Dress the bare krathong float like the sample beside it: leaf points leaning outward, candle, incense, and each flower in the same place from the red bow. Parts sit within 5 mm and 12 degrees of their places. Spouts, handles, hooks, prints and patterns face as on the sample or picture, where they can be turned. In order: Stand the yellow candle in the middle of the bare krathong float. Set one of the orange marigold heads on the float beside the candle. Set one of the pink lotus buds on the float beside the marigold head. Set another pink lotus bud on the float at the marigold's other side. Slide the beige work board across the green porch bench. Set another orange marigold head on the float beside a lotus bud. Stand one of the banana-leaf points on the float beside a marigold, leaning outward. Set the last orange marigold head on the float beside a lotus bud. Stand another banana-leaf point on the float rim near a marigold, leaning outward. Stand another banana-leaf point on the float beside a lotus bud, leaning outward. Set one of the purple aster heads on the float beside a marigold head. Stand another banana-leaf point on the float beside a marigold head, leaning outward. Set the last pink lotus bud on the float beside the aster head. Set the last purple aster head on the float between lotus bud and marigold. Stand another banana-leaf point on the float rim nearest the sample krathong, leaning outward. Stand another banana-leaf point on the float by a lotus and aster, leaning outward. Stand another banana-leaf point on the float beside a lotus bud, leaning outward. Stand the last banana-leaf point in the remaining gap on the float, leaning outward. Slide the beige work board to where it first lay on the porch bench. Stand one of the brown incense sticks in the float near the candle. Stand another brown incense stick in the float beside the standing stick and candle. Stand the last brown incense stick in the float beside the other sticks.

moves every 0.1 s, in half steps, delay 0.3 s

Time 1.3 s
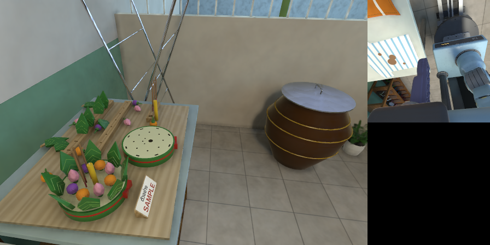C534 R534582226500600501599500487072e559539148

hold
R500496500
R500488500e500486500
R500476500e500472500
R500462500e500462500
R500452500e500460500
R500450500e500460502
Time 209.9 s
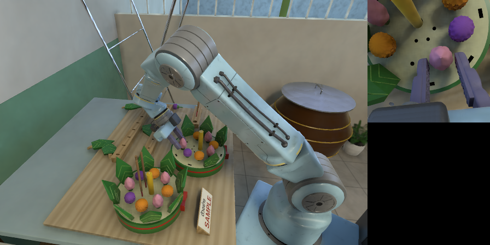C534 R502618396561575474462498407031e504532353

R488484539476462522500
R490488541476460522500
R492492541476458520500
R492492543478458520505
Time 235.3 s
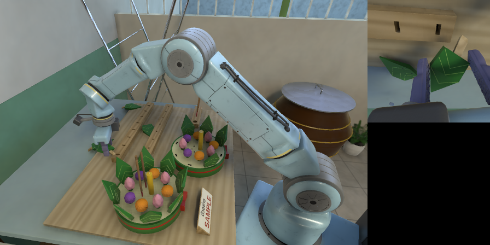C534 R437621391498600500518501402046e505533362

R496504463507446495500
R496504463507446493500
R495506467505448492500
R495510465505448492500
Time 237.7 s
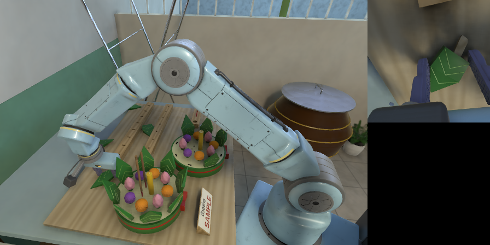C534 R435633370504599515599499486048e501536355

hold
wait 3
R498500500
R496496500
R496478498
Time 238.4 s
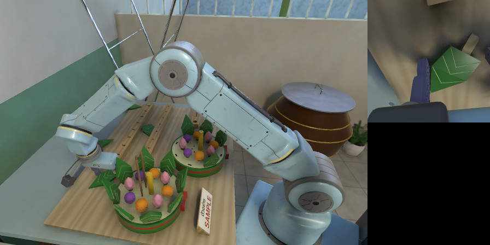C534 R434633370504599515599498486066e500538355

R499460494500502498500
R499466494507514495500
R496484496515526487500
R494492495522534484500
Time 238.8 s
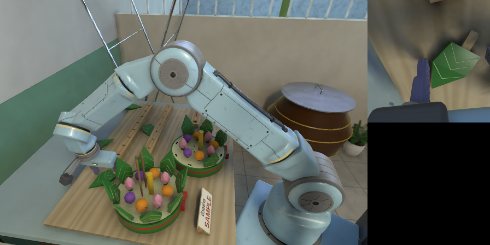C534 R433630369504599515599498485066e500537355

R496494496528538483500
R496496496530540485500
R494496495532540485495
R496496498533538487500
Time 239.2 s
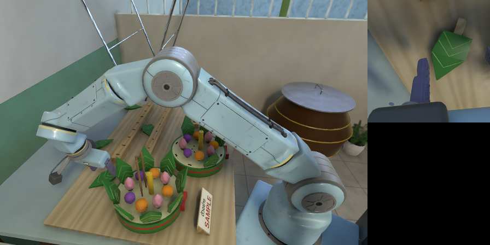C534 R433626368517595524593492465066e497539348

R496498496535536489500
R496500498529528491500
R498504498521518494500
R500504500512510497500
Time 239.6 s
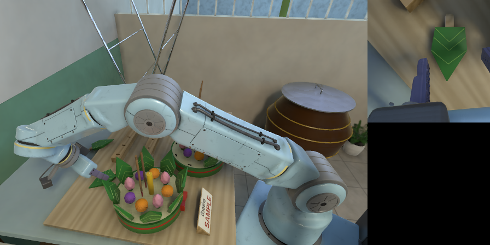C534 R432625367536585539578496438061e489550338

R500502500
hold
hold
R507516509496502496500
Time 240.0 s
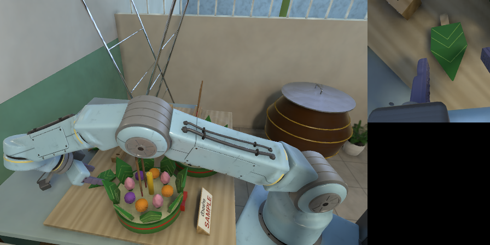C534 R431625367544578545569502428061e485558333

R516532518495504493500
R520538520
R519530512
R512516503
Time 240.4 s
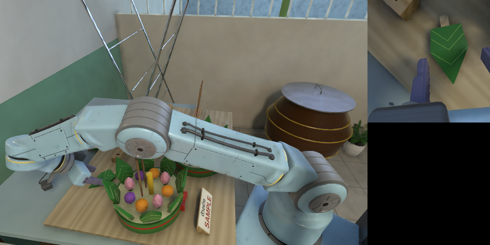C534 R432627368546578543569500427061e485559333

R506506501
R504506498500500500478
hold
hold
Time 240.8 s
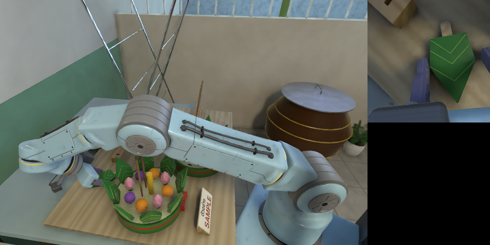C534 R435632370547578542568499427061e485559335

hold
hold
hold
hold
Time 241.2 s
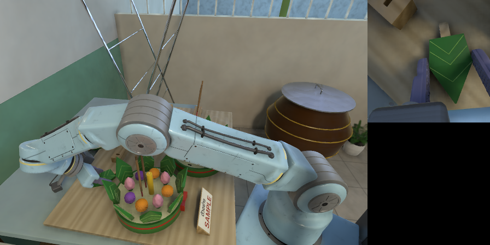C534 R436632370546578543568499427048e485559335

hold
R502506500500500498494
hold
hold
R502506500498500500500
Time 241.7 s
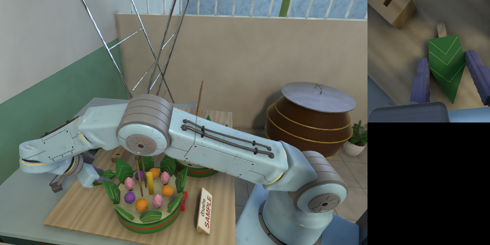C534 R436632370547578543568499427043e485559335

hold
hold
hold
R502486500
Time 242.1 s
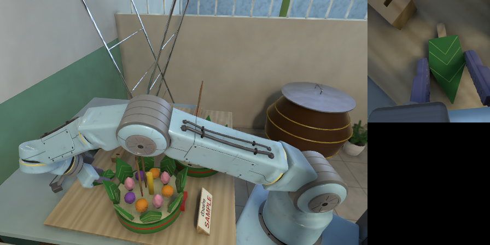C534 R436632370547577543568499427042e485559335

R502464500
R504436500494498503500
R506418499487498507500e530438517
R516408500479496510500e546420527
R524404500471494513500e559408532
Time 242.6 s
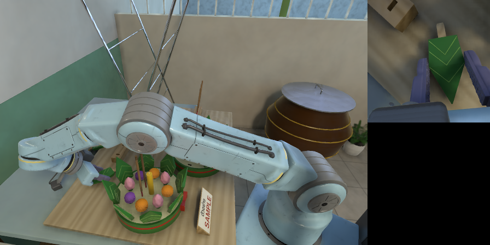C534 R436629370547578542568498427041e486557335

R532404499466492517500e571404533
R540408500466492519500e579408534
R550416501468492519500e587412533
R560420502468490519500
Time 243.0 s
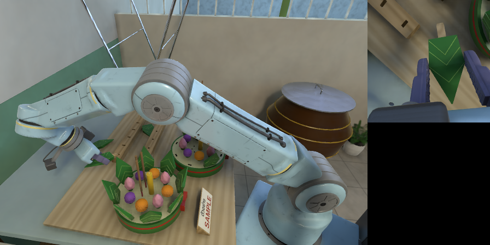C534 R439609370539587531571493430041e495540340

R570428503468490519500
R578440504468492519500
R586456506470490521500
R594470507470490521500
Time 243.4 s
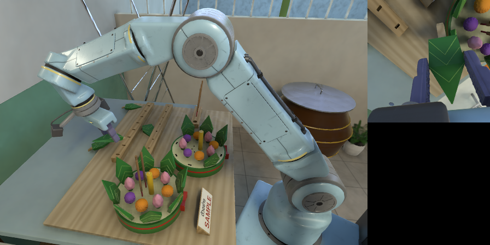C534 R450590370524596510577487438041e514520347

R598488508470490521500
R598506508470490523500
R594526507470490523500
R588544507470490523500
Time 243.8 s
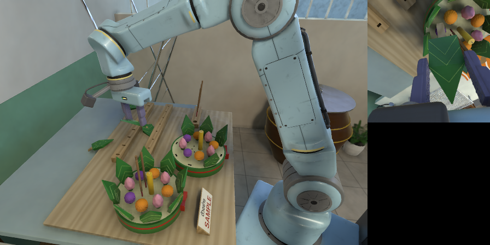C534 R469580372509599489584487447041e538506350

R574562505472492523500
R562574502474492524500
R546584503476492524500
R530584503480492520500
